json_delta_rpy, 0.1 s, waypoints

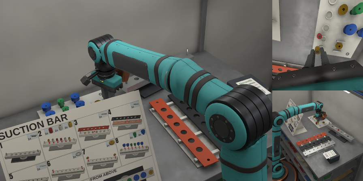R 736 -19 85, 0 0 -100, 98 21 0, 19. Base. Camera -109 515 849, 64 -50 -59, -64 -76 -4

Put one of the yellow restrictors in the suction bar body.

{"arm": {"position": {"x": 2.1, "y": -106.3, "z": 40.0}, "rotation": {"roll": -0.1, "pitch": 0.2, "yaw": 0.5}, "grip": 0.00}, "base": {"forward": 0.0, "left": -0.1, "turn_left": 0.0}}
